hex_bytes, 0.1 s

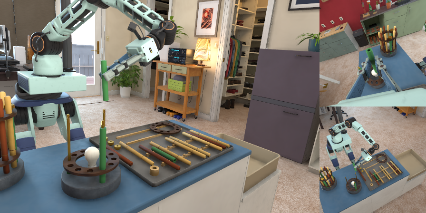R -157 96 725, -64 52 -57, -64 4 76, 16. Base. Camera 1131, 2 25 97, 100 -7 0

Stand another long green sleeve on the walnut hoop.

7BB7FD8538068297E4FFF800800800
